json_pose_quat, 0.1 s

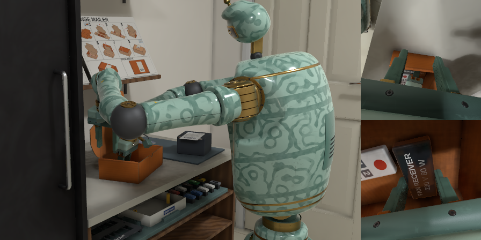R 572 53 20, 21 2 -98, -9 100 0, 44. L 520 231 161, 12 -18 -98, 99 10 10, 44. Base. Camera -241 1448 544, 38 -90 -21, -92 -39 1
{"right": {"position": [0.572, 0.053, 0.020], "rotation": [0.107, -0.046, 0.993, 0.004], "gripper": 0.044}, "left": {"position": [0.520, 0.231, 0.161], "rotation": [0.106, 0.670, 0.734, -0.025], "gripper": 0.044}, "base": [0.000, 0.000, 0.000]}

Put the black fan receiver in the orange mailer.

{"right": {"position": [0.571, 0.053, 0.019], "gripper": 0.059}, "left": {"position": [0.520, 0.230, 0.161]}}
